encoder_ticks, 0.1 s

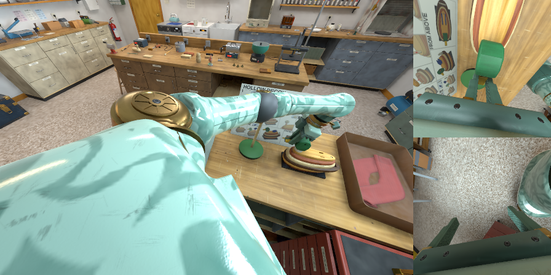R joints -39 0 8 105 19 -101 36, 16 -340 735, -37 -26 -89, 9 94 -31, 110. L joints 74 21 -69 38 103 -120 16, 572 317 1003, -18 15 -97, -64 -77 0, 17. Torso joints 447. Base. Head 69 48. Camera 62 74 1482, 24 62 -75, 93 -36 0
1607,2047,2142,3237,2261,901,2463,110,2892,2290,1266,2480,3222,681,2225,17,447,0,0,2048,2835,2599

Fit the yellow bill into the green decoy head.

1607,2047,2142,3237,2261,901,2463,110,2888,2301,1272,2500,3221,695,2229,0,447,0,0,2048,2834,2599
